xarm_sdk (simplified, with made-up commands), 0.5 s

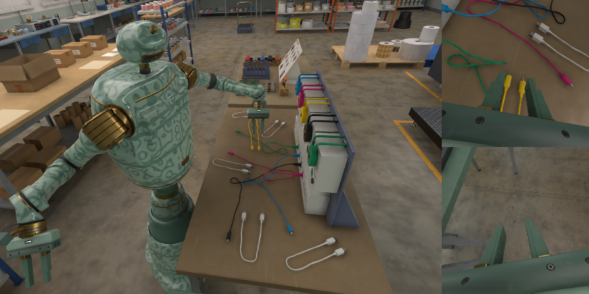R 28 -591 1022, 38 -54 -75, -82 -57 0, 32. L 359 392 964, 20 -64 -74, -95 -32 1, 32. Base. Camera 641 -697 1674, -34 74 -58, 92 38 -5
right.set_servo_cartesian([28.0, -591.3, 1022.0, 179.9, -41.5, -54.8])
right.set_gripper_position(246)
left.set_servo_cartesian([359.2, 391.9, 964.3, 179.1, -41.8, -70.8])
left.set_gripper_position(250)
base.move(0.0, 0.0, 0.0)

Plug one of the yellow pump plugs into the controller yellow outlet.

right.set_servo_cartesian([27.9, -591.1, 1022.1, 179.8, -41.5, -54.8])
left.set_servo_cartesian([359.0, 392.1, 964.3, 179.1, -41.9, -70.8])
base.move(-1.1, -3.2, -0.9)
